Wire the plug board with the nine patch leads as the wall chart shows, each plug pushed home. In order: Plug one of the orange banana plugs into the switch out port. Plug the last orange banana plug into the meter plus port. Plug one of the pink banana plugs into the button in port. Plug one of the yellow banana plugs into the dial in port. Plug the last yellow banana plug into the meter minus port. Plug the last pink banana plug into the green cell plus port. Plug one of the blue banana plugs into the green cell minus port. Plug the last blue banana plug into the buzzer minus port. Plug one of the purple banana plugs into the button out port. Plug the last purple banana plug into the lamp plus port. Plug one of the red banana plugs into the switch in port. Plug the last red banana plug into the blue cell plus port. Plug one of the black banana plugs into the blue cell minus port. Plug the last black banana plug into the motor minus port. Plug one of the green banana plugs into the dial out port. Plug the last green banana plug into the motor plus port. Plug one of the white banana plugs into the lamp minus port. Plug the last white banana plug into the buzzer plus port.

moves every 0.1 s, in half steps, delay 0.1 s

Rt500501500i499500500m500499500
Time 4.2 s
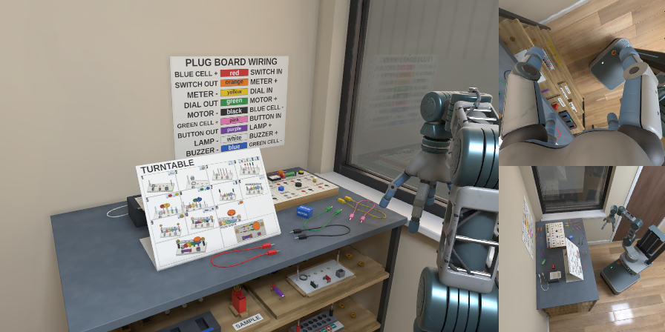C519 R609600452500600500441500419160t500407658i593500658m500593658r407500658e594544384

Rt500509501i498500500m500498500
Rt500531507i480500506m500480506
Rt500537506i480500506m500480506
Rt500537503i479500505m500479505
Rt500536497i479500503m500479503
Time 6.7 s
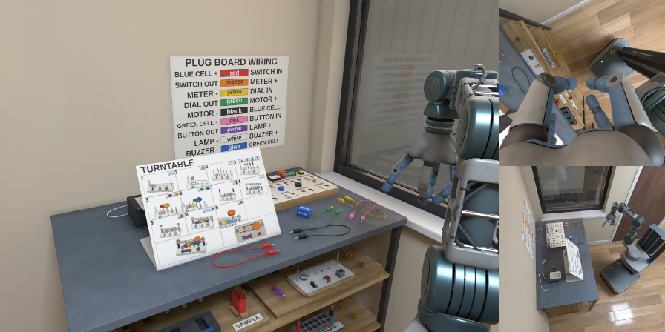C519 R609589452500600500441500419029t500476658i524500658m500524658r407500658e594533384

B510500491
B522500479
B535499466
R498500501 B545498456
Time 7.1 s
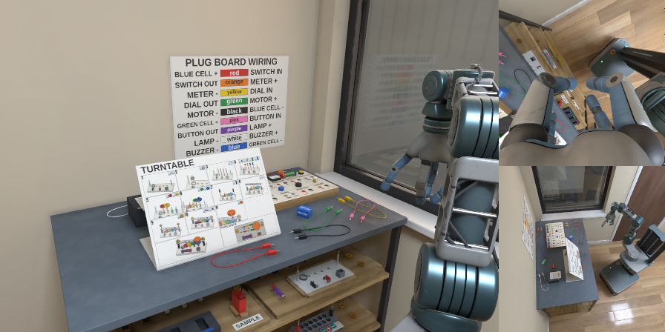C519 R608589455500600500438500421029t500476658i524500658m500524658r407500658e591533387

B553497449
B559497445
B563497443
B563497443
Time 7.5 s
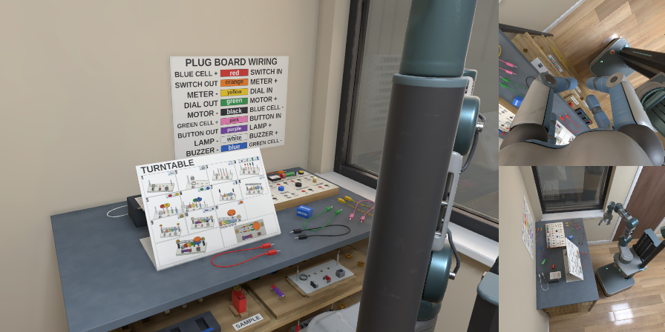C519 R607589463500600500426500432029t500476658i524500658m500524658r407500658e581533398

B559497445
B553497450
B545498458
B535499469
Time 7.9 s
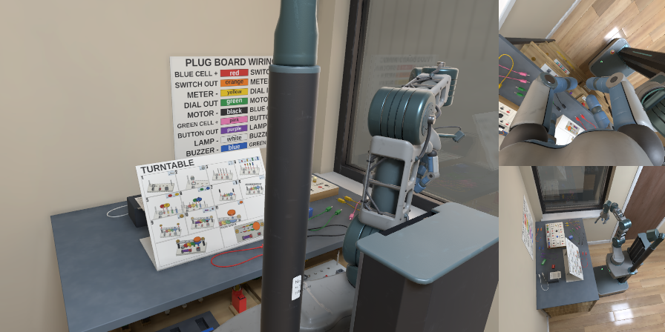C519 R607589472500600500416500445029t500476658i524500658m500524658r407500658e570533413

B522499481
B510499491
R501498497
hold
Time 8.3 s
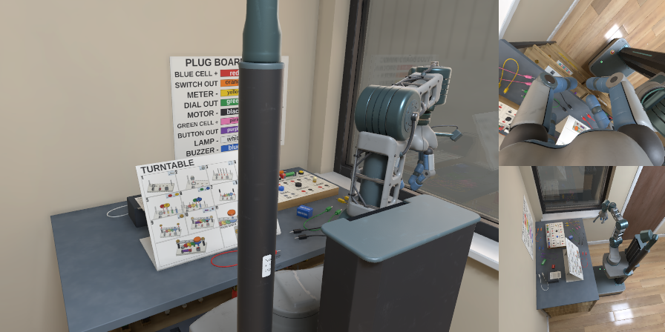C519 R607589476500600500414500450029t500476658i524500658m500524658r407500658e566533420

R499500503
hold
hold
hold
R481484507501508497500 B500500500
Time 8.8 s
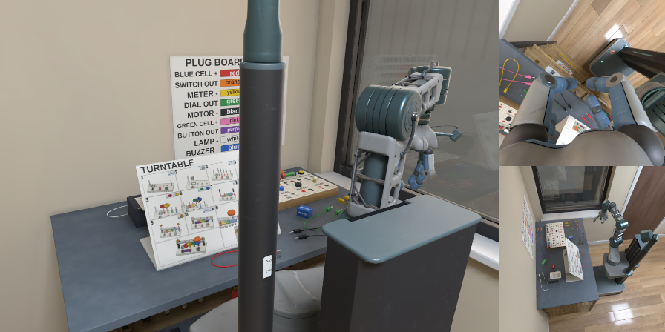C519 R607589476500600500414500450029t500476658i524500658m500524658r407500658e566533420

R460466514502516495500
R433444522505526492500
R417434528507534491500
R399440532506536494500
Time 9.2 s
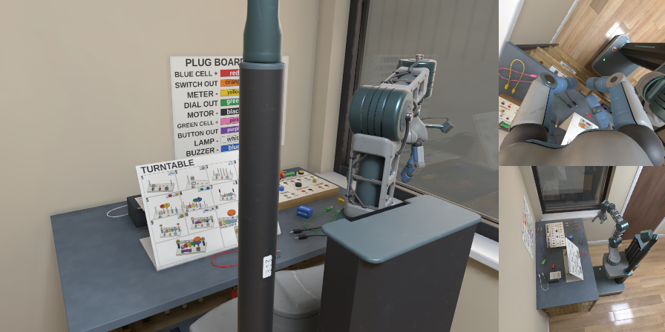C519 R600582479504600502409504460029t500476658i524500658m500524658r407500658e561533418

R385454535505536496500
R376472534504536501500
R374486533502534506500
R372496533501534508500
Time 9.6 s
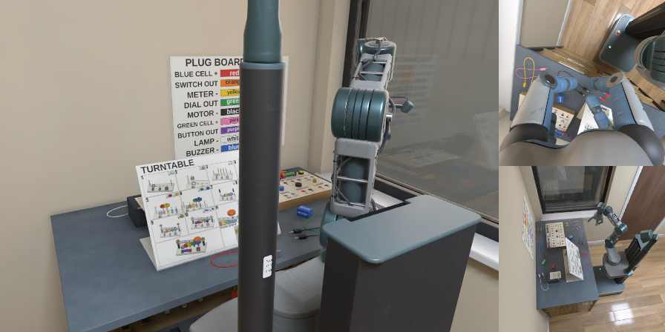C519 R577572486509599505401509486029t500476658i524500658m500524658r407500658e552534419

R372498535501534508500
R372496533501534508500
R372496533503534509500
R372498533504536511500
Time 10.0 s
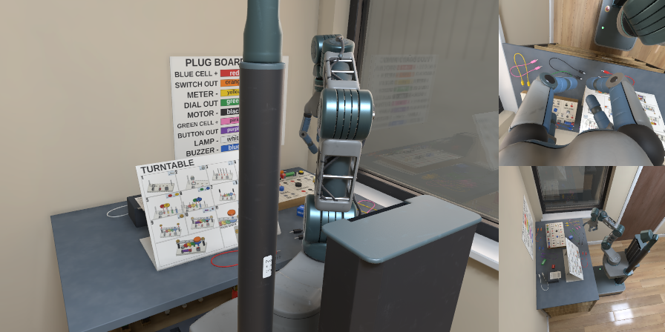C519 R550571492505600505401505511029t500476658i524500658m500524658r407500658e545534423

R372498533505536513500
R372498533507538514500
R372496533508542516500
R372496533508544516500
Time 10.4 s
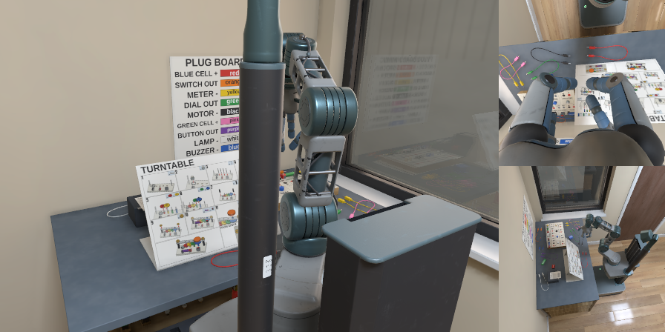C519 R523570499499600508407496537029t500476658i524500658m500524658r407500658e538534429

R372496533509544518500
R373496531509546520500
R375496530508548523500
R374496533508550523500
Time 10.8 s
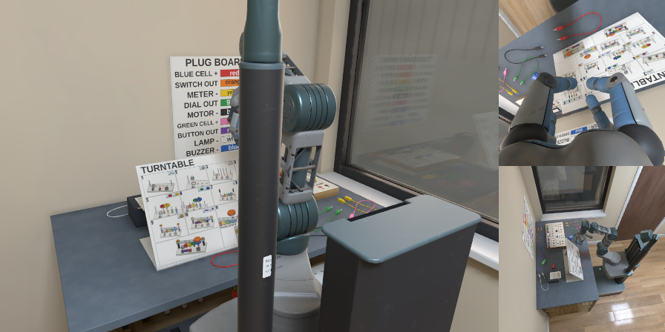C519 R496569506491598516426483565029t500476658i524500658m500524658r407500658e528534435

R372498533509550524500
R372498533509552524500
R376500534508552527500
R372500535508554529500
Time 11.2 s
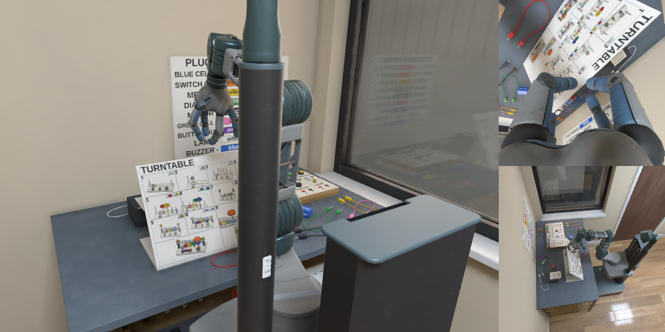C519 R469569513482595526458469585029t500476658i524500658m500524658r407500658e517533441

R376502538509554531500
R374504539509554531500
R374508541512554532500
R375508543512554534500
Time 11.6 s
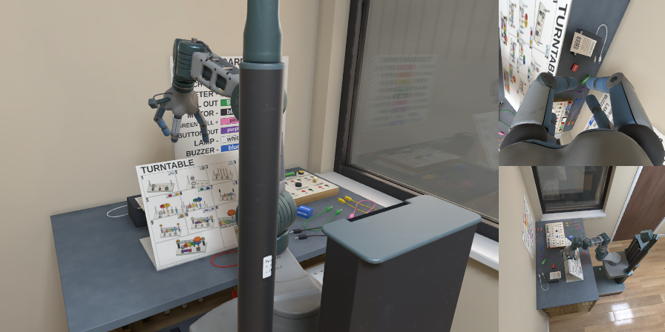C519 R442569521476589539502460592029t500476658i524500658m500524658r407500658e504533449

R375510543513554536500
R376514547516552539500
R377516548519550540500
R380520550521550539500e392546513
